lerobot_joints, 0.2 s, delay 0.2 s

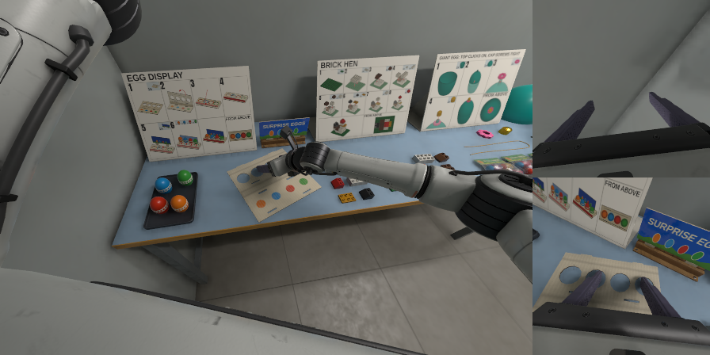R joints 73 16 -95 81 -133 38 41, 607 79 17, 53 49 -70, 68 -73 0, 90. L joints 116 -11 59 38 -127 -22 73, 685 458 811, 61 66 44, -43 74 -51, 128. Torso joints 329. Base. Head 10 50. Camera 146 14 493, 63 11 -77, 18 -98 0
{"right_j1.pos": 73.5, "right_j2.pos": 16.2, "right_j3.pos": -95.4, "right_j4.pos": 81.1, "right_j5.pos": -133.2, "right_j6.pos": 38.3, "right_j7.pos": 40.8, "right_grip.pos": 70, "left_j1.pos": 116.4, "left_j2.pos": -11.5, "left_j3.pos": 59.3, "left_j4.pos": 37.8, "left_j5.pos": -127.1, "left_j6.pos": -21.7, "left_j7.pos": 73.5, "left_grip.pos": 100, "t1.pos": 328.8, "forward.pos": 0.0, "left.pos": 0.0, "turn_left.pos": 0.0, "pan.pos": 10.3, "tilt.pos": 50.1}

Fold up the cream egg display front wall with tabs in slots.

{"right_j1.pos": 75.9, "right_j2.pos": 19.4, "right_j3.pos": -93.9, "right_j4.pos": 87.6, "right_j5.pos": -132.2, "right_j6.pos": 42.2, "right_j7.pos": 41.8, "right_grip.pos": 70, "left_j1.pos": 116.4, "left_j2.pos": -11.4, "left_j3.pos": 59.3, "left_j4.pos": 37.7, "left_j5.pos": -127.1, "left_j6.pos": -21.7, "left_j7.pos": 73.5, "left_grip.pos": 100, "t1.pos": 328.8, "forward.pos": 0.2, "left.pos": 0.1, "turn_left.pos": 0.0, "pan.pos": 10.3, "tilt.pos": 50.0}
